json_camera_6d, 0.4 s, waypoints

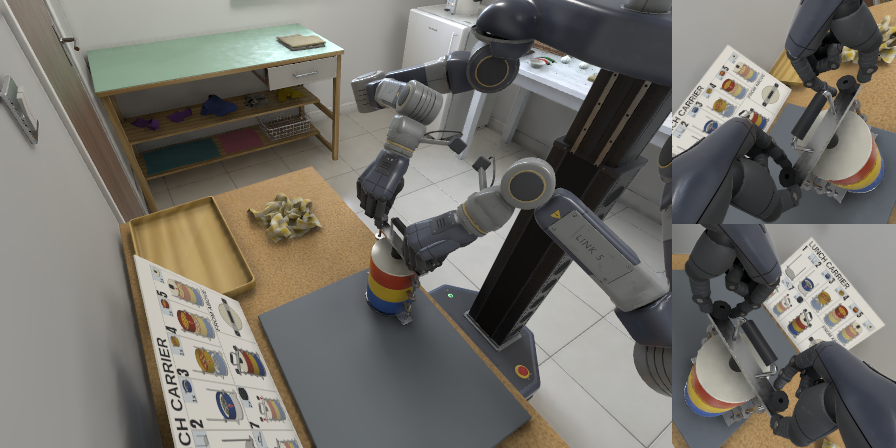R 96 -13 740, -2 72 69, -61 54 -58, 16, tips 9 23 124, 22 63 126, 7 44 71, -9 40 64, -21 40 58. L 154 76 651, -2 73 69, 100 4 -1, 11, tips 16 -26 124, 16 -59 126, 6 -45 63, -10 -43 56, -22 -42 51. Base. Camera 707, 2 -72 -69
{"right": {"position": [0.096, -0.013, 0.740], "rotation": [0.789, 0.436, -0.433, -0.615, 0.537, -0.578], "gripper": 0.016, "thumb": [0.009, 0.023, 0.124], "index": [0.022, 0.063, 0.126], "middle": [0.007, 0.044, 0.071], "ring": [-0.009, 0.040, 0.064], "little": [-0.021, 0.040, 0.058]}, "left": {"position": [0.154, 0.076, 0.651], "rotation": [0.040, -0.686, 0.726, 0.999, 0.042, -0.015], "gripper": 0.011, "thumb": [0.016, -0.026, 0.124], "index": [0.016, -0.059, 0.126], "middle": [0.006, -0.045, 0.063], "ring": [-0.010, -0.043, 0.056], "little": [-0.022, -0.042, 0.051]}, "base": [0.000, 0.000, 0.000]}

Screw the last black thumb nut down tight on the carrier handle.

{"right": {"position": [0.096, -0.013, 0.740], "rotation": [0.788, 0.437, -0.433, -0.615, 0.537, -0.577], "gripper": 0.001, "thumb": [0.008, 0.041, 0.123], "index": [0.024, 0.046, 0.123], "middle": [0.007, 0.044, 0.070], "ring": [-0.009, 0.040, 0.063], "little": [-0.021, 0.040, 0.058]}, "left": {"position": [0.154, 0.076, 0.651], "rotation": [0.040, -0.686, 0.726, 0.999, 0.042, -0.016], "gripper": 0.000, "thumb": [0.016, -0.036, 0.122], "index": [0.018, -0.050, 0.123], "middle": [0.006, -0.045, 0.063], "ring": [-0.010, -0.043, 0.056], "little": [-0.021, -0.041, 0.051]}, "base": [0.000, 0.000, 0.000]}
